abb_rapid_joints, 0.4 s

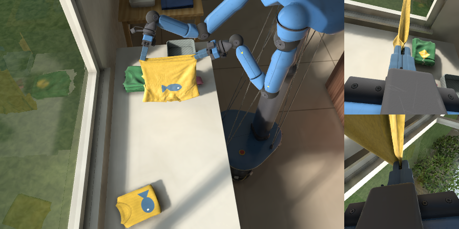R joints 2 37 87 42 -91 -158, 709 -92 466, 44 65 -62, -2 69 72, 4. L joints -57 -6 140 -44 -79 34, 421 -34 463, 91 -16 -38, -17 -99 1, 5. Torso joints 837. Base. Camera 767 1131 1676, -9 -56 -83, -97 22 -5
T_ROB_R: MoveAbsJ [2.4,37.3,87.4,42.1,-90.8,-158.2], vmax, fine, tool0;
T_ROB_R: g_MoveTo 3.6;
T_ROB_L: MoveAbsJ [-57.2,-6.2,139.7,-43.8,-78.6,33.5], vmax, fine, tool0;
T_ROB_L: g_MoveTo 4.5;
Set_torso [836.8];
Set_base [0.0,0.0,0.0];

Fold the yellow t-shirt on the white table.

T_ROB_R: MoveAbsJ [-0.1,33.3,86.3,38.4,-84.6,-160.6], vmax, fine, tool0;
T_ROB_R: g_MoveTo 5.6;
T_ROB_L: MoveAbsJ [-54.0,-11.9,137.1,-41.6,-72.4,38.6], vmax, fine, tool0;
T_ROB_L: g_MoveTo 6.5;
